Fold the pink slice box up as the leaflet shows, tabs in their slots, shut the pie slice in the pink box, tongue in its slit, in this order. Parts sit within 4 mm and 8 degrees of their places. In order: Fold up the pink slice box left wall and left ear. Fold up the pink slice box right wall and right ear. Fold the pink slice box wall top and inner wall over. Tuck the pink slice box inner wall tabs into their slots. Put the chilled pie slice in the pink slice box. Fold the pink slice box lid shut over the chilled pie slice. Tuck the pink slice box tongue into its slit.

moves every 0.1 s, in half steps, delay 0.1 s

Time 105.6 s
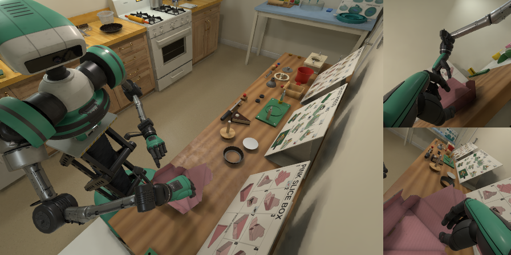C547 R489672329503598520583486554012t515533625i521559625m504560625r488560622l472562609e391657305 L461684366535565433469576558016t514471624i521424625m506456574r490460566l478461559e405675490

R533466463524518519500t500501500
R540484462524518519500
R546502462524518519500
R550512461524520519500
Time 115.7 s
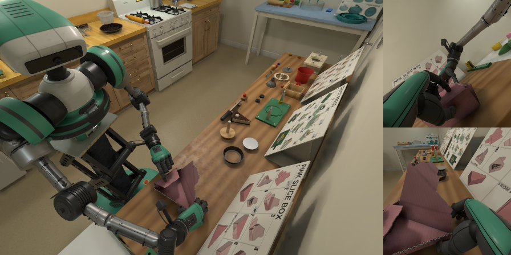C547 R494690323480578559592494538052t514515626i522571625m504591625r487594621l472595607e404652312 L469685351533575442463566565016t514471625i522425626m506456574r490460566l478461559e419679474

Rt503517497i498494500 L500502500i497497498
Rt503518497i497491499 Li498497499
Rt503517497i498490499 Li501498499
Rt503514497i499489498 Li503501500
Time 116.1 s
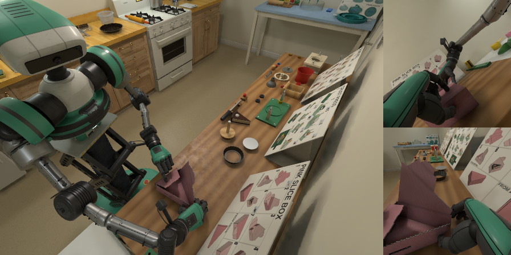C547 R494690323480578559592494538034t516530624i520566626m504591625r487594621l472595607e404652312 L469686351533575442463566565018t514471625i519421625m506456574r490460566l478461559e419679474

Rt503509497 Li505504501
Rt502502498i501495498 Lt500500499i504506501
Li502507501
Li499506501
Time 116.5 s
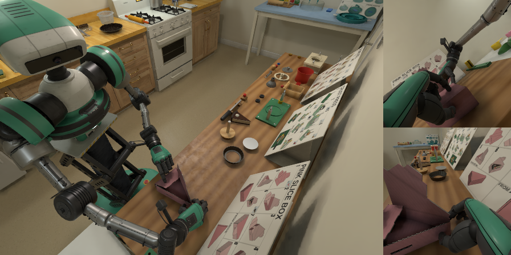C547 R494690323480578559592494538033t517530623i521564625m504591625r487594621l472595607e404652312 L469686351533575442463566565016t515472624i524426626m506456574r490460566l478461559e419679474

Rt500495502i500504500 Lt500499500i496503501
Rt499492503i501507501 Lt500498500i495499500
Rt499491503i501508501 Lt500497500i495496498
Ri501505501 Lt501497500i496494498
